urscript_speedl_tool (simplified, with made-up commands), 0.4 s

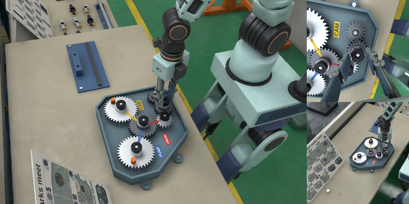R 90 727 653, 0 100 0, 71 -1 70, 40. Base. Camera 828, 5 75 65, 100 -7 0

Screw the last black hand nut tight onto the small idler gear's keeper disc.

speedl(in_tool([0.000, 0.000, 0.000, 0.00, 0.00, 0.00]), a=5)
rq_move(220)
set_base([0.000, 0.000, 0.000])
